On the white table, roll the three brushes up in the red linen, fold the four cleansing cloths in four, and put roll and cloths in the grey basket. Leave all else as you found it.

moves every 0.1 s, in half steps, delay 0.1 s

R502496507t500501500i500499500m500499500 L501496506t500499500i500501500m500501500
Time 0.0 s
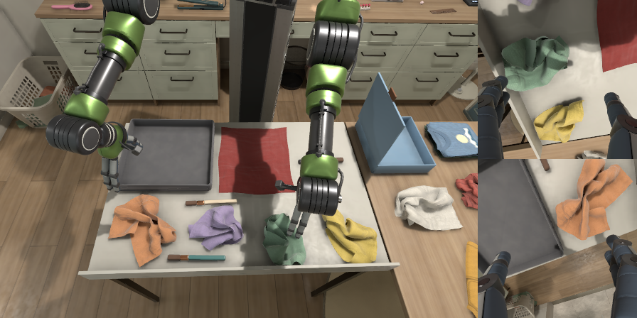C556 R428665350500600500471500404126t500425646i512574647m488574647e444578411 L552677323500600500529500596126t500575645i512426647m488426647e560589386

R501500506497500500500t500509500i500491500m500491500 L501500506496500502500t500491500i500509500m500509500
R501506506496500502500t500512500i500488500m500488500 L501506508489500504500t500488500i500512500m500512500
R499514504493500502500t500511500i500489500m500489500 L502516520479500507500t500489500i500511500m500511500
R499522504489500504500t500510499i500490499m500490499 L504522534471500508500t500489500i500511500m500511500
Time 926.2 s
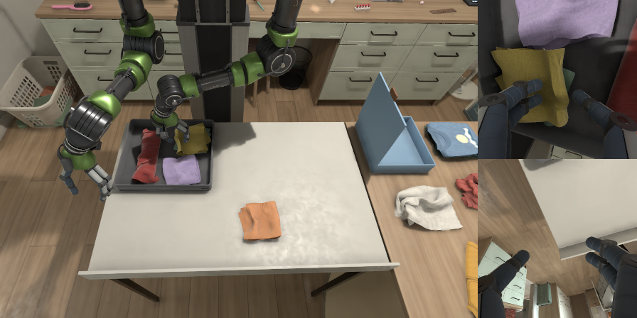C556 R403674332502591458598491484077t500452645i512546646m488546646e434628438 L452701403522597500403522497040t500529645i512472647m488472647e536628431

L500468497498500522500
L507460495499500520500
L511458493499500517500
L516458492500500516500
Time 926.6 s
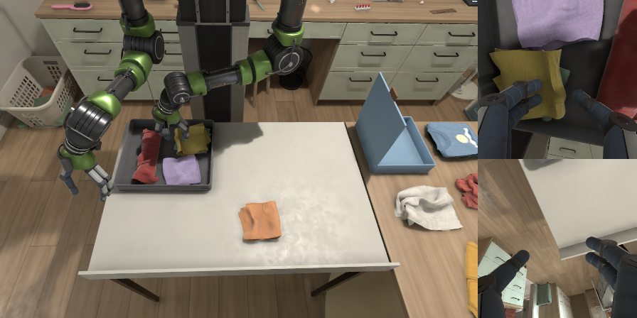C556 R403674332502591458598491484077t500452645i512546646m488546646e434628438 L451697402511599500401511497040t500529645i512472647m488472647e542628433

L522462489500500513500
L530466488498500512500
L533472488500500510500
L536476490499500507500
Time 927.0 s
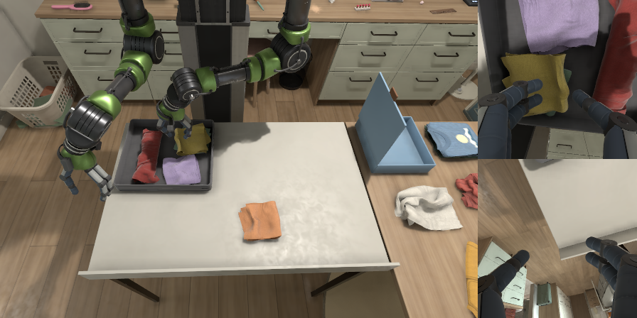C556 R403674332502591458598491484077t500452645i512546646m488546646e434628438 L455690400503600500400503497040t500529645i512472647m488472647e548628436

L533482491501500506500
L529486492
L522492495
hold
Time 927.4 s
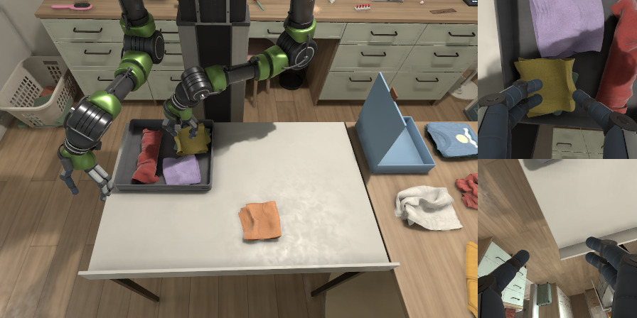C556 R403674332501591458598491484077t500452645i512546646m488546646e434628438 L460687398500600500400500497040t500529645i512472647m488472647e554628439

hold
hold
hold
L502502504500508500500t500506500i500494500m500494500
L501504506500518500500
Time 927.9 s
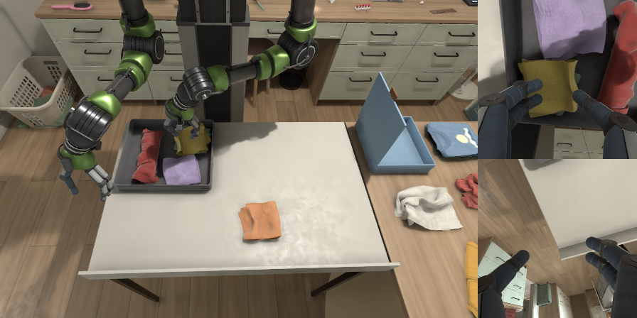C556 R403674332501591458598491484077t500452645i512546646m488546646e434628438 L461687398500600500400500498042t500530646i512471647m488471647e554628440

L501506508500530500500
L500508510500540500500t500502500
L500508510500546500500
L500510510500548500500
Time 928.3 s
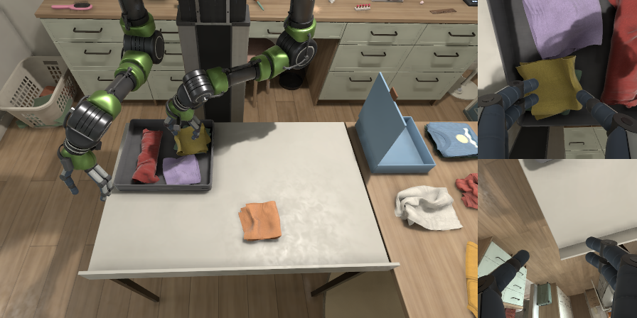C556 R403674332501591458598491484077t500452645i512546646m488546646e434628438 L461689399500600500402500518051t500535645i512466647m488467647e553628439

L501510511500548500500
L501512511500548500500
L500512513500548500500
L500512513500548500500
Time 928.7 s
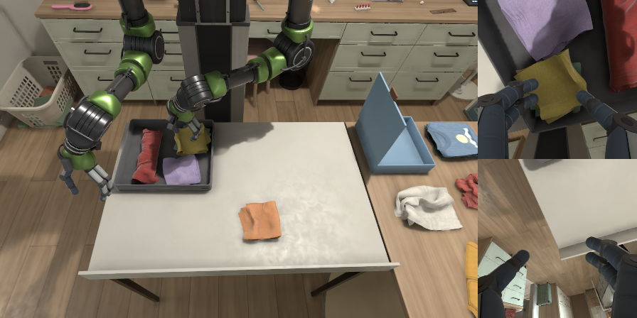C556 R403674332501591458598491484077t500452645i512546646m488546646e434628438 L461691401500600500410500544052t500535645i512466647m488467647e550628438

L500512513500550500500
L501512511500550500500
L500512513500548500500
L501512511500548500500
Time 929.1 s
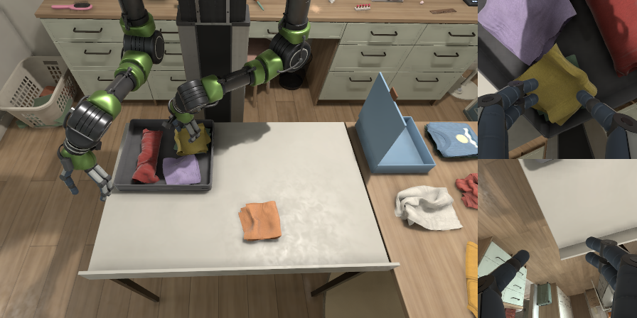C556 R403674332501591458598491484077t500452645i512546646m488546646e434628438 L461692402500600499423501564052t500535645i512466647m488467647e548628437

L502512514501548498500
L503510512501548498500
L503510512500548500500
L503512512500548500500
